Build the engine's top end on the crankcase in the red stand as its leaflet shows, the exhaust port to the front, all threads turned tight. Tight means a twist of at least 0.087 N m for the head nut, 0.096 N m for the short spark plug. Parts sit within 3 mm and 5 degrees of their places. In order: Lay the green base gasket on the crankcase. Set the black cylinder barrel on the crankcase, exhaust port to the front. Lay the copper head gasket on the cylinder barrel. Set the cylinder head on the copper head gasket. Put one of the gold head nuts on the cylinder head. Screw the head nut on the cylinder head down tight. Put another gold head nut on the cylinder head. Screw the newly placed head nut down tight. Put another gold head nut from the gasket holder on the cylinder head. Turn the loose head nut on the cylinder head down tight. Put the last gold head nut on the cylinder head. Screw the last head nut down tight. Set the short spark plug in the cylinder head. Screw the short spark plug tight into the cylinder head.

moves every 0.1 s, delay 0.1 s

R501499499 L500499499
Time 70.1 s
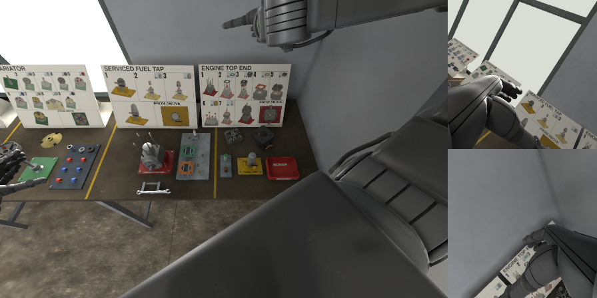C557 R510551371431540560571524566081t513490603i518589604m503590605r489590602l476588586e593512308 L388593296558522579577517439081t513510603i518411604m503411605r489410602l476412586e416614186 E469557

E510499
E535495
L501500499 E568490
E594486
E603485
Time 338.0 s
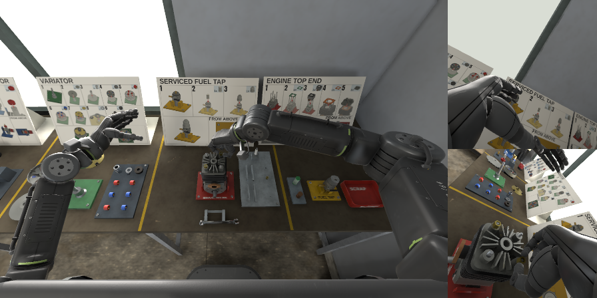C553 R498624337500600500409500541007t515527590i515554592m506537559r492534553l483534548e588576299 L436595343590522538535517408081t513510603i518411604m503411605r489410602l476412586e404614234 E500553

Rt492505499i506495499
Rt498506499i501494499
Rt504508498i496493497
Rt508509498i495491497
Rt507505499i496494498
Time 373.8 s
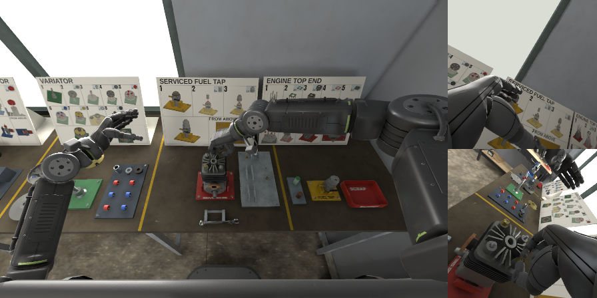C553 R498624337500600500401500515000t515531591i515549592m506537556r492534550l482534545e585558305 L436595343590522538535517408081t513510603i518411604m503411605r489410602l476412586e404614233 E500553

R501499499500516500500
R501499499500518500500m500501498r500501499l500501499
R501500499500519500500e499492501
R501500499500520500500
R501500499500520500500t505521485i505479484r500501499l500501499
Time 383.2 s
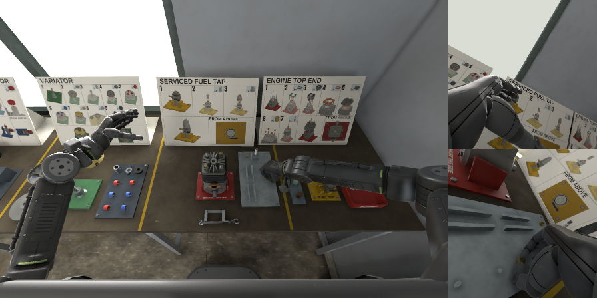C553 R544668338500600500432500574001t514529590i515547592m506537556r492534550l482533546e606580283 L436595343590522538535517408081t513510603i518411604m503411605r489410602l476412586e404614234 E500553

hold
R500495499m500501498r500501499l500501499
R500489499
R500480499
R500471499r499501499l500501499
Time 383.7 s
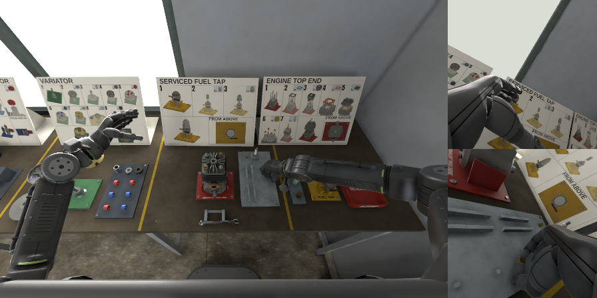C553 R544666339500600500432500574002t514529590i515547592m506538553r492535548l482534544e607579283 L436595343590522538535517408081t513510603i518411604m503411605r489410602l476412586e404614234 E500553

R499457499
R496444498e514469498
R489436496500497500500
R480432493500494500500
R470434490500490500500
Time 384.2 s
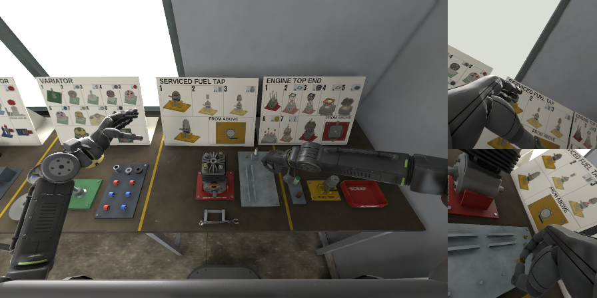C553 R543648338500600500432500573002t514529590i515547592m506538553r491535547l482535543e611571282 L436595343590522538535517408081t513510603i518411604m503411605r489410602l476412586e404614234 E500553

R462436488499488500500
R457439487499486500500
R452442485499484500500
R446451484500484500500e478479527
R440462482500484500500e470484532
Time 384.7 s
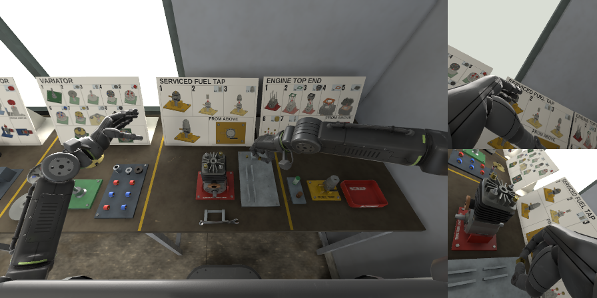C553 R528625334500600500421500561002t514529590i515547592m506538553r491535547l482535543e611561285 L436595343590522538535517408081t513510603i518411604m503411605r489410602l476412586e404614234 E500553

R435478480500485500500e461492536
R433491480500486500500e456501536
R438499481500488500500e457505532
R448503484500490500500e461506526
R465502488
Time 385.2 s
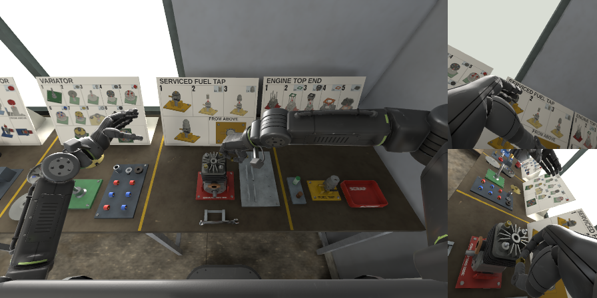C553 R502618327501600500410501544002t514529590i515547592m506538553r491535547l482535543e594558300 L436595343590522538535517408081t513510603i518411604m503411605r489410602l476412586e404614234 E500553

R481501493
R493500496500499501500
hold
hold
hold
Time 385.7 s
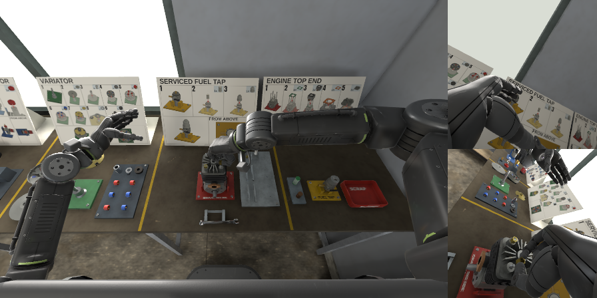C553 R497619325500600500409500542002t514529590i515547592m506538553r491535547l482535543e590559302 L436595343590522538535517408081t513510603i518411604m503411605r489410602l476412586e404614234 E500553

R500503499
R500506499
R501508499
R501507499
R501505499500499501500
hold
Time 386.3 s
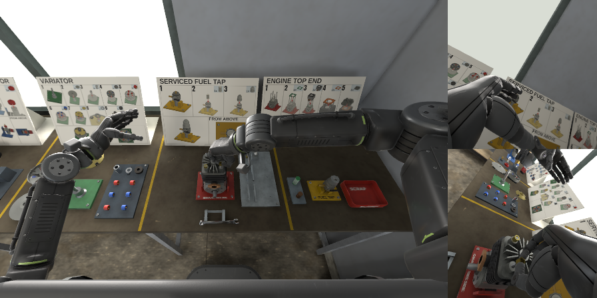C553 R497621325500600500409500542002t514529590i515547592m506538553r491535547l482535543e590560302 L436595343590522538535517408081t513510603i518411604m503411605r489410602l476412586e404614234 E500553

hold
R501500498500500500500
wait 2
R500501499
R500503499
R501504499
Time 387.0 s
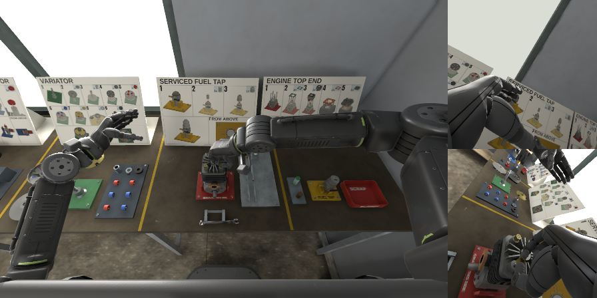C553 R497622325500600500409500541002t514529590i515547592m506538553r491535547l482535543e591561302 L436595343590522538535517408081t513510603i518411604m503411605r489410602l476412586e404614234 E500553

R501505498
hold
Rt501506499r500501499
hold
hold
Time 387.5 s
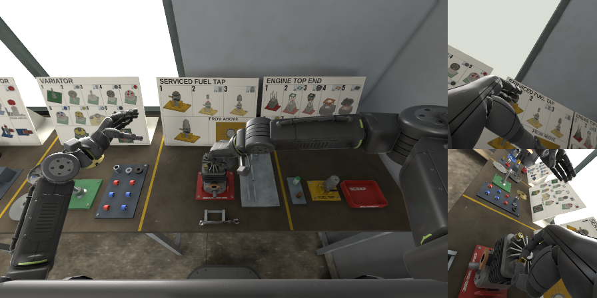C553 R497623325500600500409500541002t514528590i515547592m506538553r491536547l482535543e590562302 L436595343590522538535517408081t513510603i518411604m503411605r489410602l476412586e404614233 E500553

hold
Rt501503499i501496498
Rt500500499i500499500
Rt500499500i500501500
Rt500498500i500502500
Rt500498500i499503499
Rt500497500
Rt500496500i499506500m500499504r500499503l500499503
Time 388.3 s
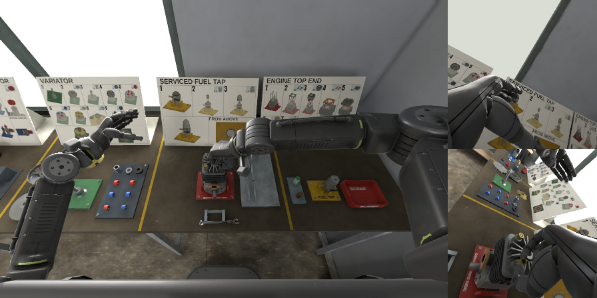C553 R497623325500600500409500541006t514526591i515550591m506538553r491536547l482535543e590562302 L436595343590522538535517408081t513510603i518411604m503411605r489410602l476412586e404614234 E500553

Rt500498500m500498506
Rm500498506r500498506l500499505
Rt501500500i500501500m499500505r500500503
R501499499m499500504r500500503
R502499499r500500502l500500501
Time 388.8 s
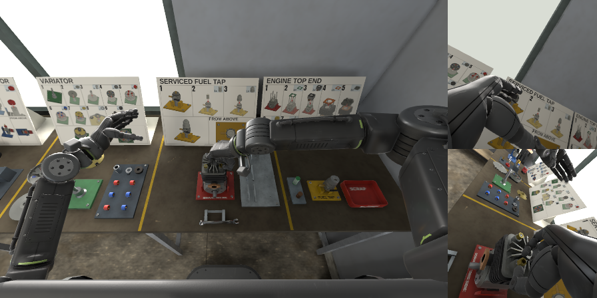C553 R497623325500600500409500541010t514524591i514555592m505536560r492535552l482534548e590562302 L436595343590522538535517408081t513510603i518411604m503411605r489410602l476412586e404614234 E500553

Rl500500501
R502499498r500500502
hold
Rr500500501l501500501
R501499499r500499501
hold
Rl500499500
Rt500505500i501495500
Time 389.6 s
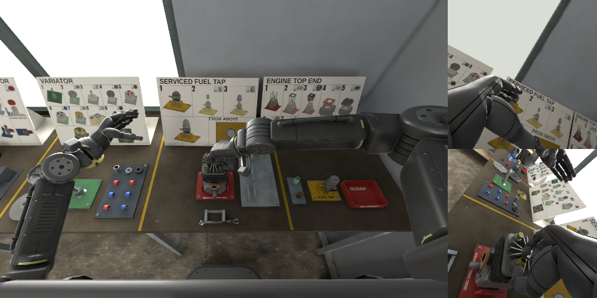C553 R498623325500600500409500541010t515523591i515555592m505536562r492534556l482533550e591562301 L436595343590522538535517408081t513510603i518411604m503411605r489410602l476412586e404614234 E500553

hold
Ri500495500
Ri500495500
Rt500501500i500495500
Rt500501500i500499500
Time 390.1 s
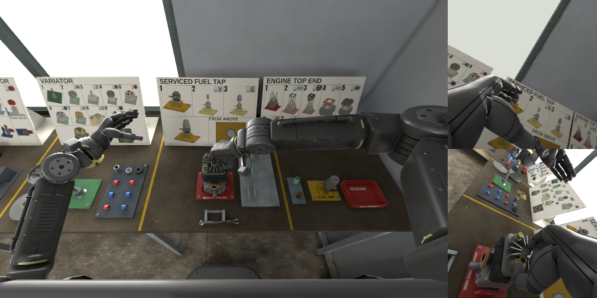C553 R498623325500600500409500541002t515528591i515549593m505536562r492534556l482533550e591561301 L436595343590522538535517408081t513510603i518411604m503411605r489410602l476412586e404614234 E500553

Rt500503500
Rt500501499i501496498
Rt500503498i501493497m500501498r500500498l501500499
Rt501505496i502491495m501500497l501500498
Rt501505497r500500497
Rt501506497m500500497l501500498
Ri501492496r500500498l501500498
Rm500500497r500500498
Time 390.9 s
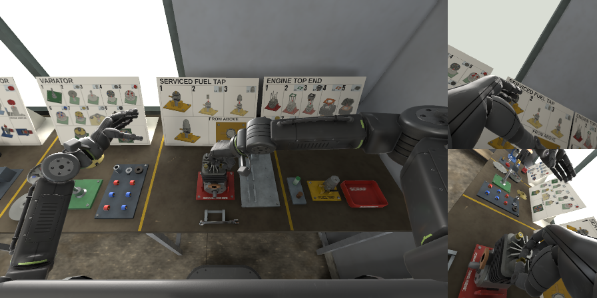C553 R498623325500600500409500541000t515529590i516548592m506536559r492533553l483533548e591561301 L436595343590522538535517408081t513510603i518411604m503411605r489410602l476412586e404614233 E500553

Rr500500498l500500498
Rm500500497r500500498l500500498
hold
Rr500500498l500501499
Rm500501499r500501498l500501499
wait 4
Rm500501499r500501499l500501499
hold
hold
